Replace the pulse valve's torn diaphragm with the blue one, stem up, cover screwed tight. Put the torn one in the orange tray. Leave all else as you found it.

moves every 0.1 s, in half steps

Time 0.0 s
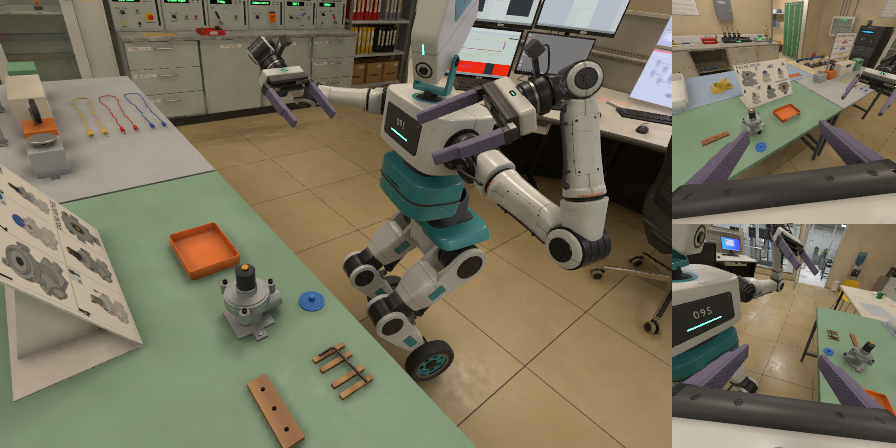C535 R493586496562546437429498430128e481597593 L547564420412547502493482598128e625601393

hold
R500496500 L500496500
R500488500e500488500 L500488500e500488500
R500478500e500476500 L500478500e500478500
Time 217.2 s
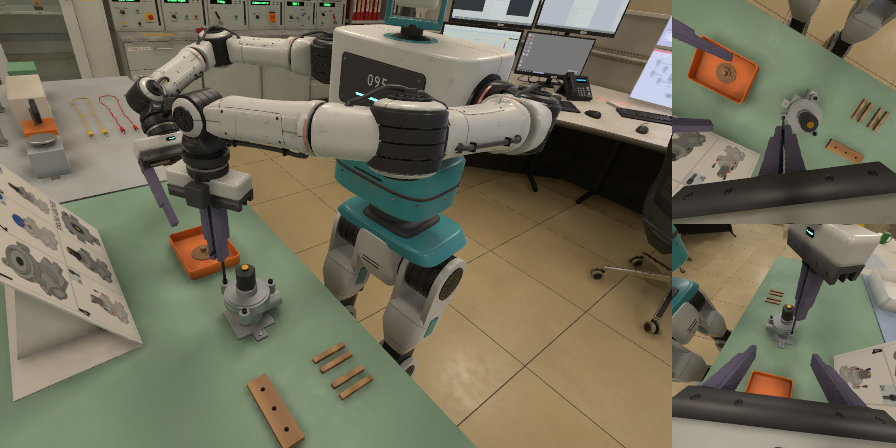C535 R440611410548571448427500432100e426551517 L455615384500600500592500460004e523539352

L493502506500616500500
L495502507500616502500
L497502507500616502500e497502503
L498502509500616500500
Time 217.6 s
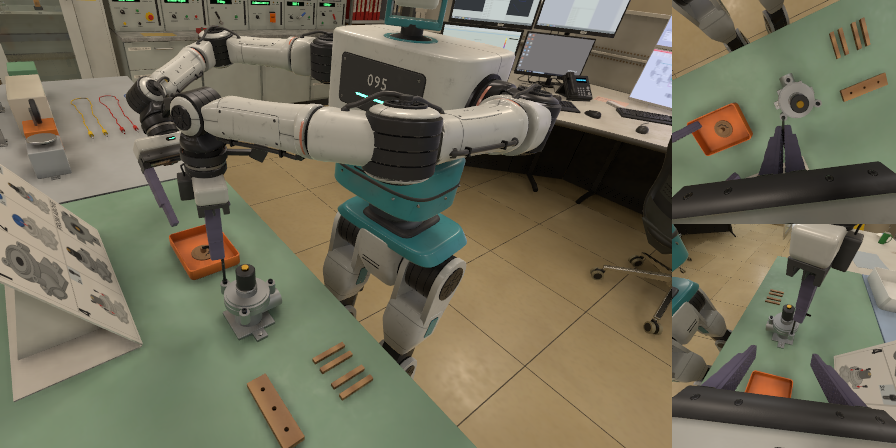C535 R440611410548571448427500432100e427551517 L454615385500600500527500404004e522540353

L500500508500608500500
L501496506500568500500
L500490502500516500500
L499490496500454500500
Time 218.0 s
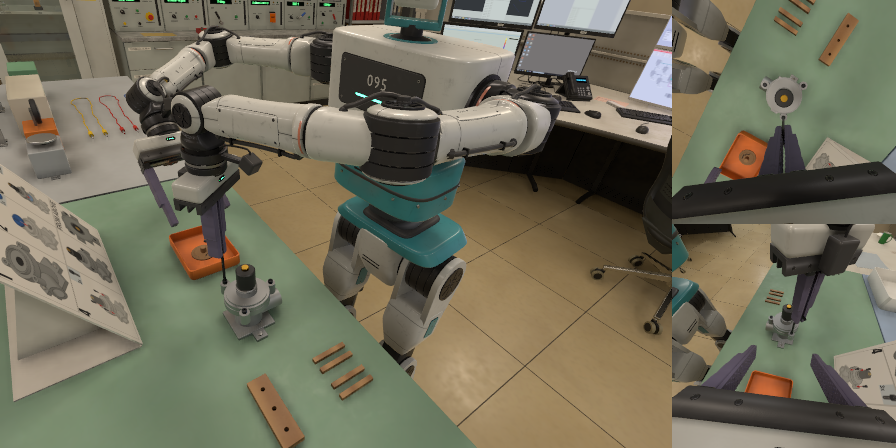C535 R440611410548571448427500432100e426551517 L454614386500600500477500403004e521541353

R500500500 L501494494500406500500
L502500491500386500500
L502502491500384500500
L505500493502384500500e502488498
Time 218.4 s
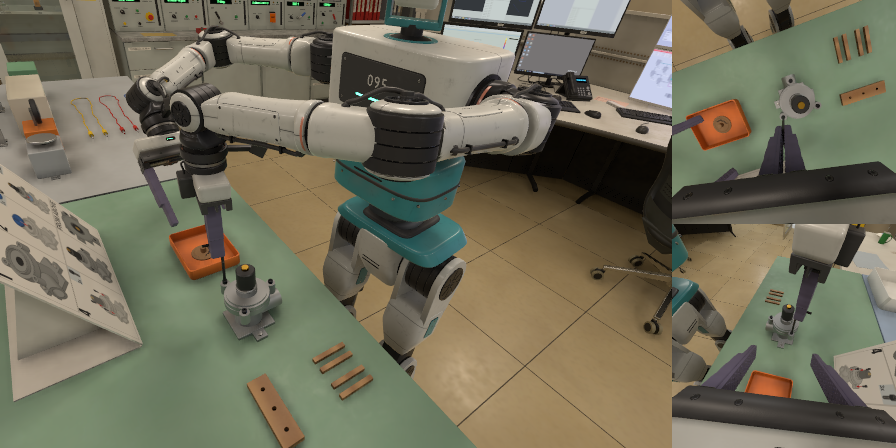C535 R440611410548571448427500432100e426551517 L454614384500600500553500415004e522539353

L505498495502384500500
L507500496500382500500
L508502498500382500500
L508500500500384500500
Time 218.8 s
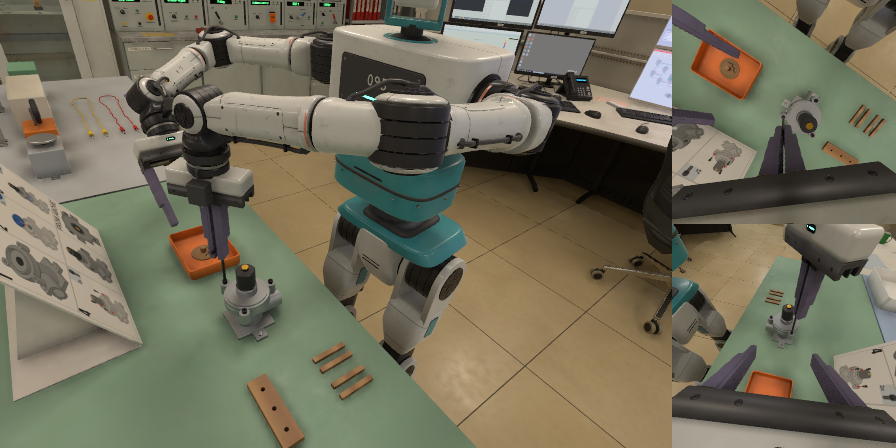C535 R440611410548571448427500432100e426551517 L456614383500600500599500489004e523537352

L508498500500384500500
L507498503500382500500
L507500505502382500500e502482502
L506502507502384500500
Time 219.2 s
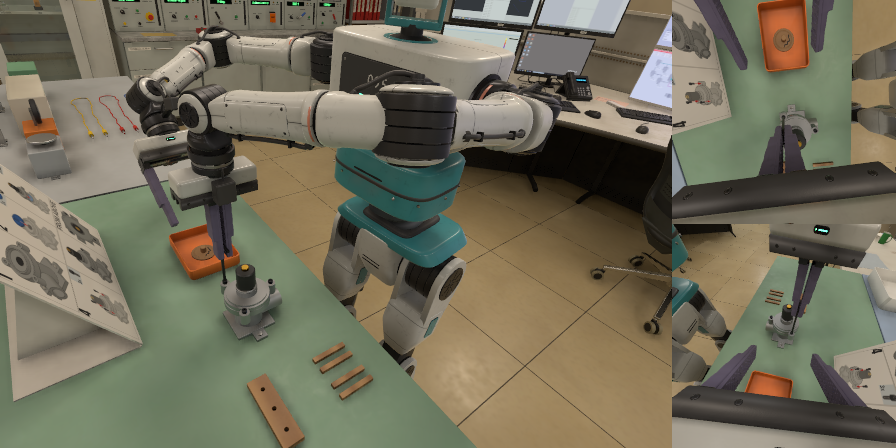C535 R440611410548571448427500432100e426551517 L457614384500600500571500571004e524534352

L504500507500384500500
L502500508500384498500
L500498508500384500500
L500500508500382500500
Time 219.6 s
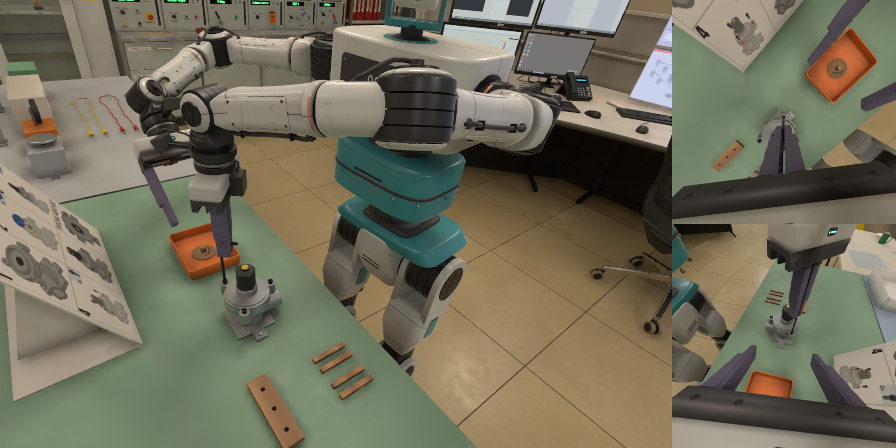C535 R440611410548571448427500432100e426551517 L458614386500600500490500599004e524531353

L498500509500382500500
L495500507500382500500
L495500505500384498500e495480515
L493500504500384500500
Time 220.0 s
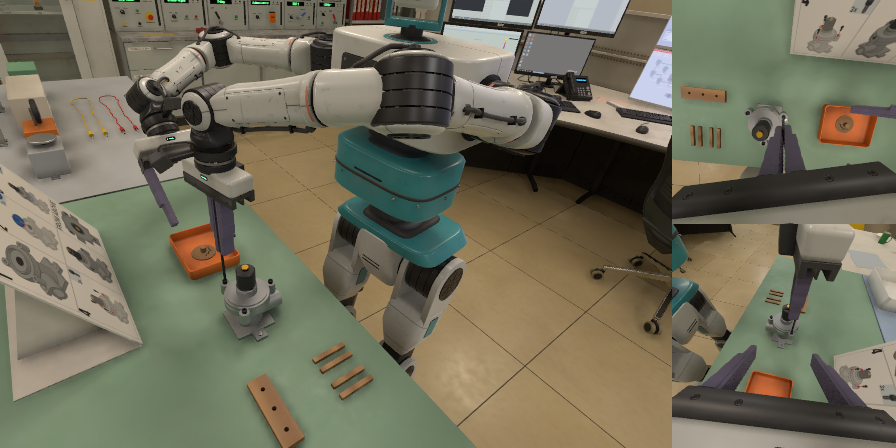C535 R440611410548571448427500432100e426551517 L457614387500600500416500554004e522527356

L492498502500386500500
L492500500500396500500
L494500499500410500500
L496500501500438500500
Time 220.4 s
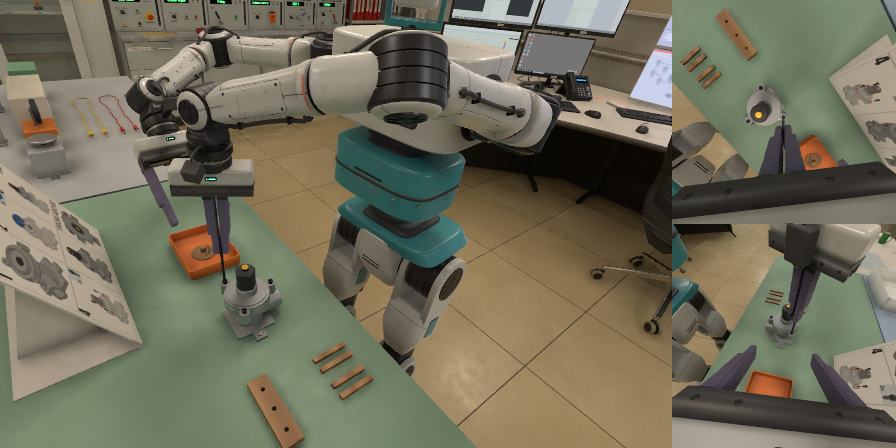C535 R440611410548571448427500432100e426551517 L455614387500600500402500478004e521524359

L498500498500466500500
L500506500
L500510500500496500500
hold
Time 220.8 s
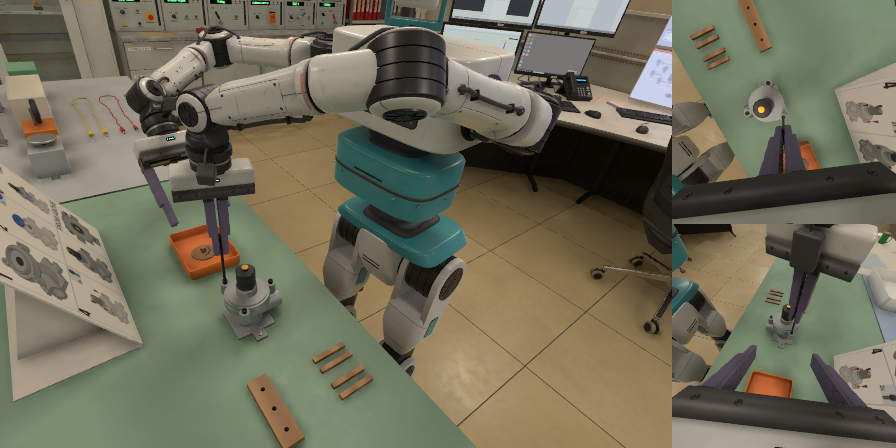C535 R440611410548571448427500432100e426551517 L455615387500600500407500463004e521524359

L500502500
hold
hold
L504502501500550500500
L506502501500600500500
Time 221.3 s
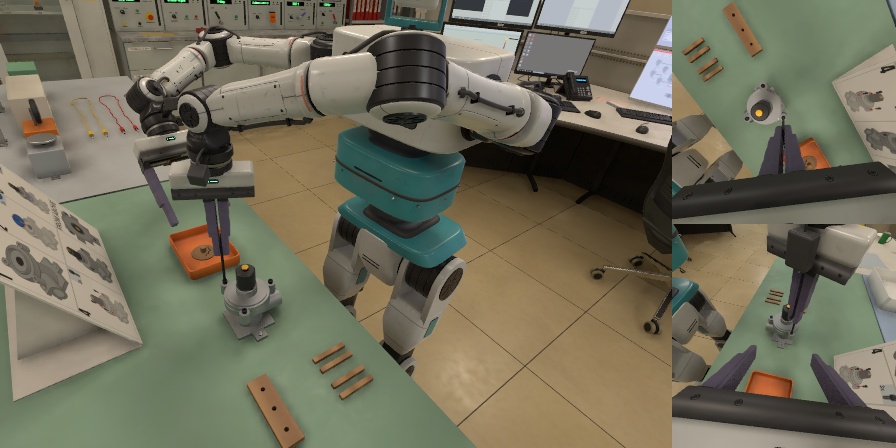C535 R440611410548571448427500432100e426551517 L456615388500600500401500488004e521525359

L508502498500616500500
L508502498500616500500
L507502496500616500500
L507502494500616500500
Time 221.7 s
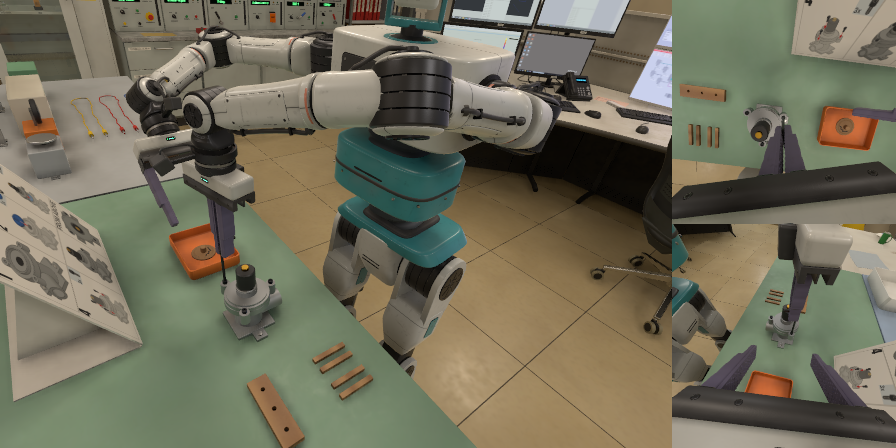C535 R440611410548571448427500432100e426551517 L457615387500600500428500569004e522529355

L505502493500618500500e506512489
L502502491500618498500
L502502491500616498500
L500502492500616500500
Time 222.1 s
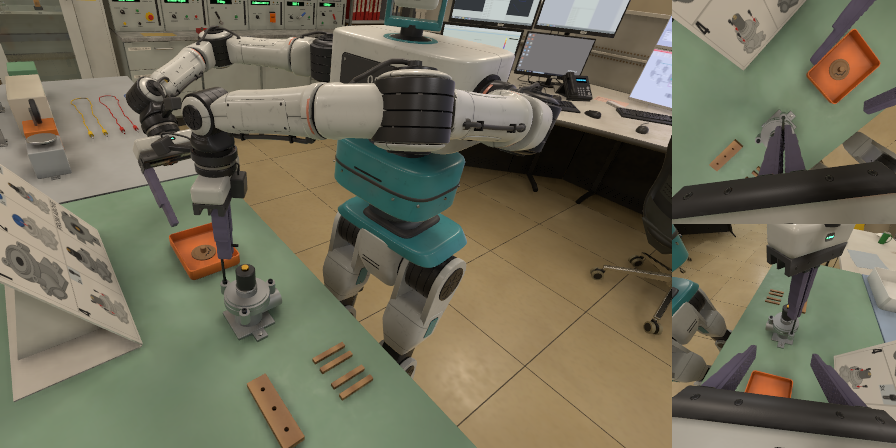C535 R440611410548571448427500432100e426551517 L458615385500600500509500600004e523532353

L498502492500616500500
L496502493500616500500
L494502493500616500500
L495502495500616500500
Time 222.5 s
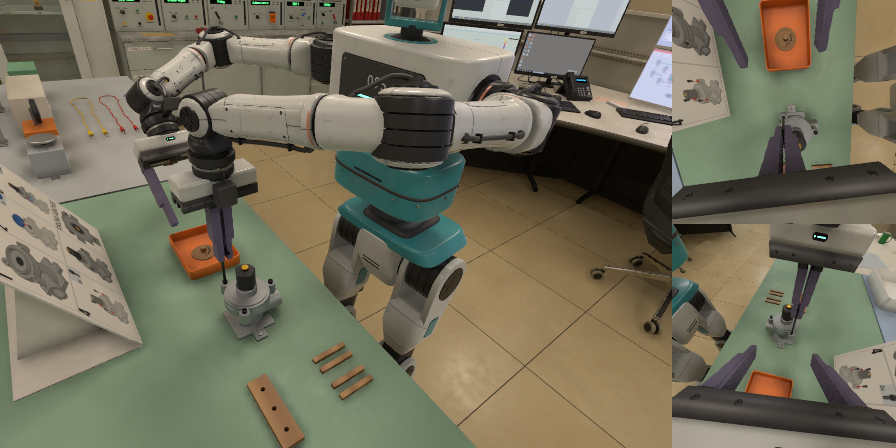C535 R440611410548571448427500432100e426551517 L457615384500600500583500555004e524535352

L493502495500616500500
L491502498500618500500e497508503
L492502500500618500500e495504505
L492502502500616500500
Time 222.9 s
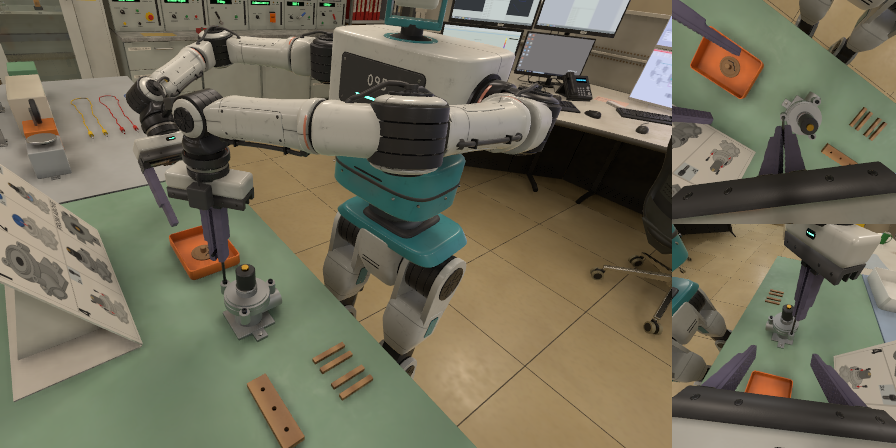C535 R440611410548571448427500432100e426551517 L455615384500600500595500470004e523538352

L493502504500616500500
L493502506500616500500
L495502507500616502500
L497502507500616502500
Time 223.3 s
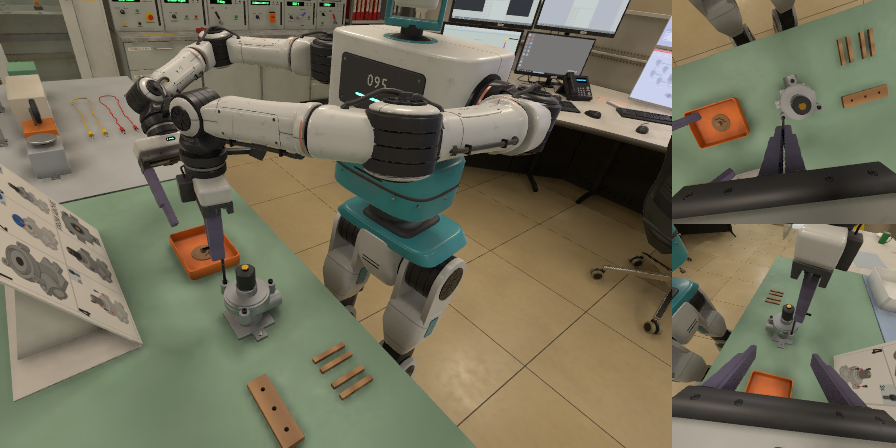C535 R440611410548571448427500432100e426551517 L454615385500600500537500407004e522540353

L498502509500618500500
L500500508500608500500
L501496504500566500500
L500490502500516500500
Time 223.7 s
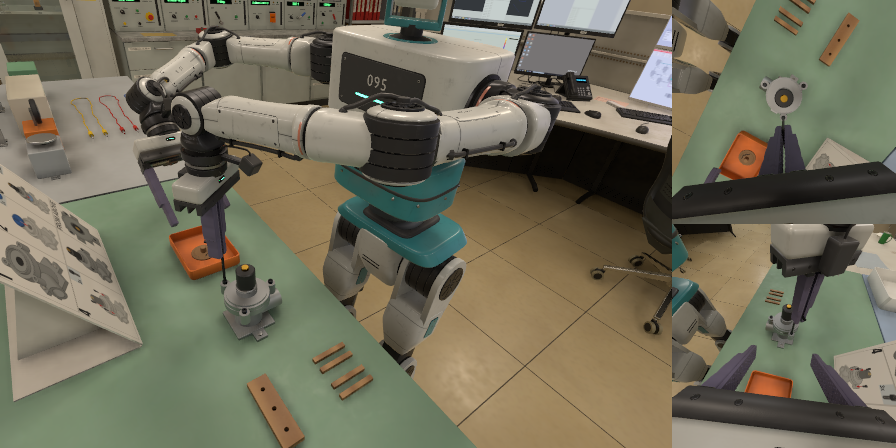C535 R440611410548571448427500432100e426551517 L454615386500600500476500403004e521541353

L499490496500454500500
L501494494500406500500
L500500492500386500500e505488497
L503500493500384500500e505486497
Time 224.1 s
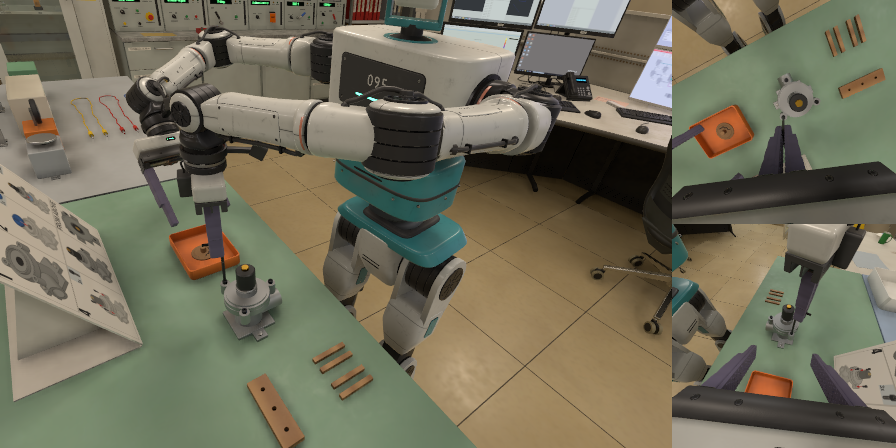C535 R440611410548571448427500432100e426551517 L454614385500600500543500410004e522539353

L505500493502384500500
L507500494502384500500
L507500494500384500500
L508500498500384500500
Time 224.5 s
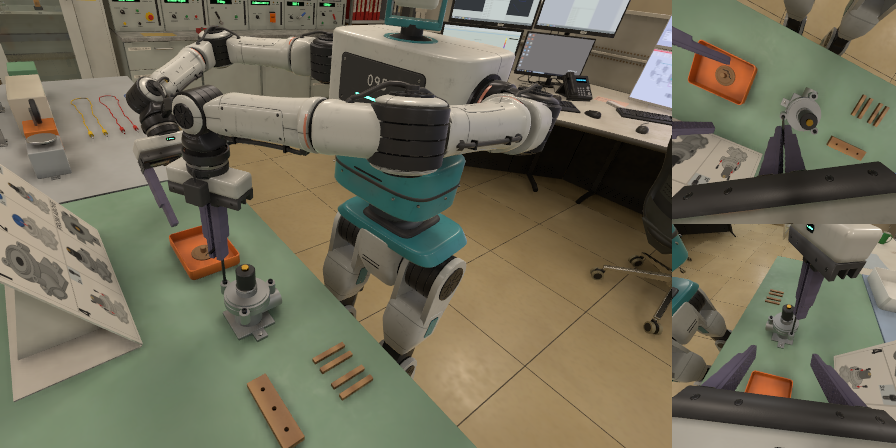C535 R440611410548571448427500432100e426551517 L455614383500600500597500477004e523538352

L508500500500382500500
L506500501500382498500e504482501
L507500503502384500500
L507500505500384500500
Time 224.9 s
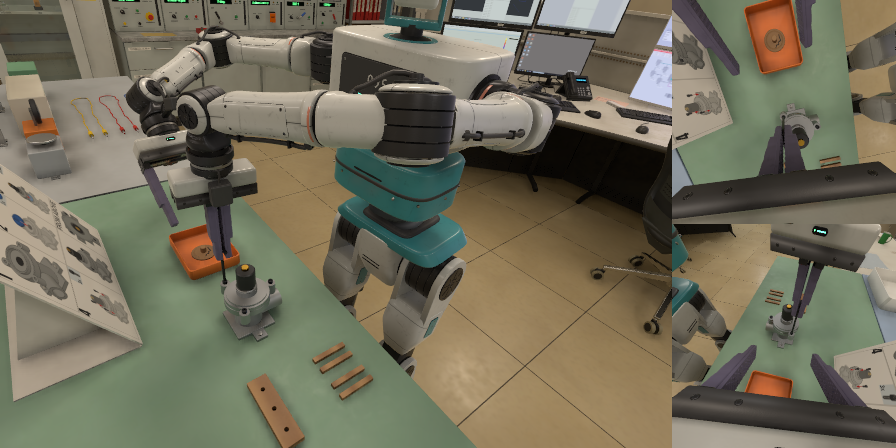C535 R440611410548571448427500432100e426551517 L457614384500600500579500561004e524535352

L506500507500382500500
L504498507500382500500
L504500507500384500500
L500500508500384500500e496480511
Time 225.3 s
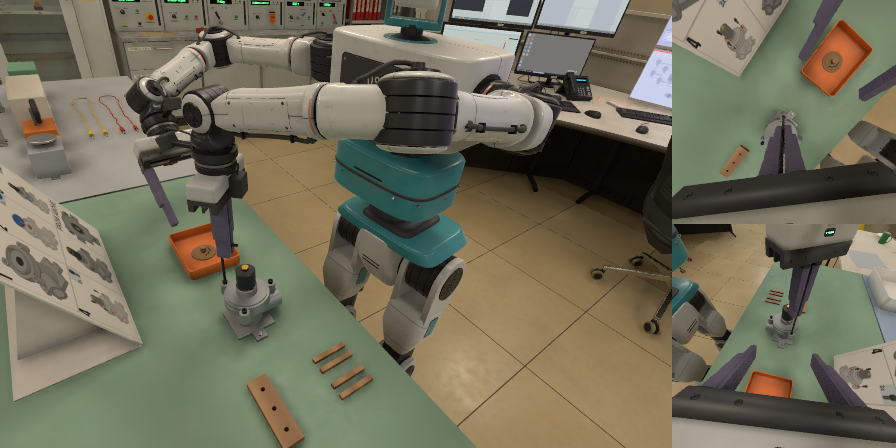C535 R440611410548571448427500432100e426551517 L458614385500600500502500600004e524532352

L498500509500382500500
L498500509500382500500
L497500507500384500500
L493500506500384500500
